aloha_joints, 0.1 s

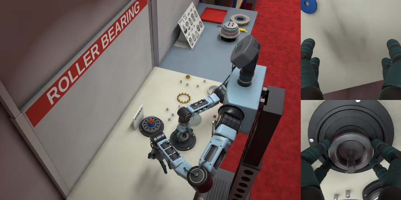R joints 16 2 -56 90 14 -97 4, 335 32 49, 0 0 -100, 61 79 0, 62, tips 19 -39 131, 19 39 131, -19 39 131, -19 -39 131. L joints 17 75 -34 119 69 -82 14, 375 340 174, 0 0 -100, -92 39 0, 112, tips 19 66 131, 19 -66 131, -19 -66 131, -19 66 131. Torso joints 883. Base. Camera 49 1047 1499, 31 -62 -72, -92 -40 -5
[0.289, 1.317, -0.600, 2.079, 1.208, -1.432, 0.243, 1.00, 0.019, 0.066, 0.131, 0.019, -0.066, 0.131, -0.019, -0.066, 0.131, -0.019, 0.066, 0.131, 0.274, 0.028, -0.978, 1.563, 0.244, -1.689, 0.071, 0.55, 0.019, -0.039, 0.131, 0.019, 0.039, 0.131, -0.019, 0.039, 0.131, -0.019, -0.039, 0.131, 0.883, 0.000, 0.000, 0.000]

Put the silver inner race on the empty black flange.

[0.289, 1.317, -0.600, 2.080, 1.208, -1.432, 0.243, 1.00, 0.019, 0.066, 0.131, 0.019, -0.066, 0.131, -0.019, -0.066, 0.131, -0.019, 0.066, 0.131, 0.270, 0.029, -0.982, 1.538, 0.240, -1.659, 0.068, 0.42, 0.019, -0.025, 0.129, 0.019, 0.017, 0.128, -0.019, 0.017, 0.128, -0.019, -0.017, 0.128, 0.883, 0.000, 0.000, 0.000]
